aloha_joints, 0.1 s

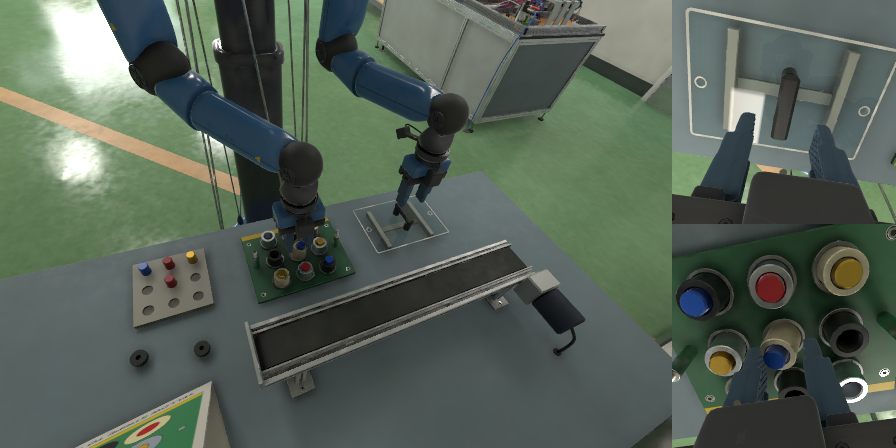R joints -42 5 83 0 -87 35, 361 41 60, 0 0 -100, 13 -99 0, 32. L joints 25 -15 112 0 -97 -18, 314 328 112, -1 0 -100, 13 -99 -1, 46. Torso joints 831. Base. Camera 754 -46 614, -59 26 -76, 26 96 12
[0.443, -0.265, 1.951, -0.007, -1.689, -0.315, 0.49, -0.740, 0.079, 1.443, 0.002, -1.524, 0.607, 0.34, 0.831, 0.000, 0.000, 0.000]

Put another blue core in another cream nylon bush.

[0.442, -0.265, 1.952, -0.007, -1.690, -0.315, 0.49, -0.730, 0.067, 1.495, 0.002, -1.565, 0.598, 0.34, 0.831, 0.000, 0.000, 0.000]
